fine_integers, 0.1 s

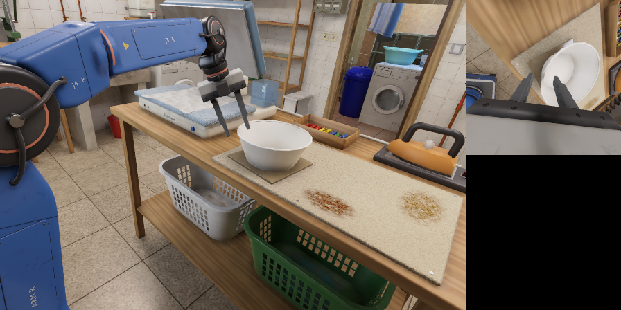R 769 -446 982, 4 -38 -92, 10 -92 38, 54. Camera 19 -394 1288, 88 -5 -47, -2 -100 7
76928,-44569,98246,27449,1513,222,5378

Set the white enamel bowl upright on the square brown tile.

76822,-42588,103020,27471,1514,213,8878
